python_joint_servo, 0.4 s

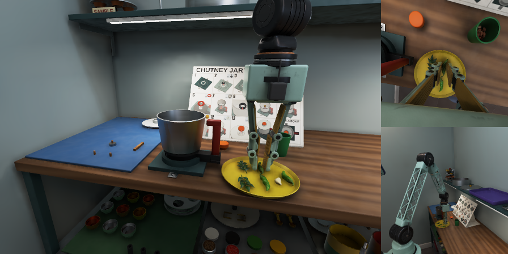R joints 31 27 128 0 25 32, 527 -297 30, 0 0 -100, -89 -46 0, 19. Torso joints 31. Camera 416 180 266, 55 -78 -30, -81 -58 1
arm.servo_j([0.538, 0.478, 2.227, 0.000, 0.436, 0.551])
arm.gripper.move(0.019)
torso.move(0.031)

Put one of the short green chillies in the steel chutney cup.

arm.servo_j([0.537, 0.478, 2.229, 0.000, 0.432, 0.552])
arm.gripper.move(0.012)
